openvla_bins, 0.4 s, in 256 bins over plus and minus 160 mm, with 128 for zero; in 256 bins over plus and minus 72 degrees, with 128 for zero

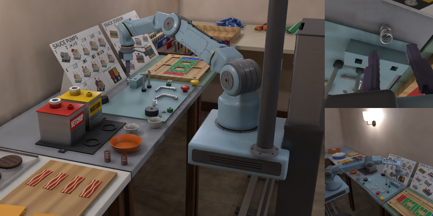R -163 -183 2074, 0 93 37, -16 -37 91, 36. Base. Camera 688, -1 -93 -38

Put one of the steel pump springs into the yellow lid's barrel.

128 133 130 128 128 128 128 128 128 128
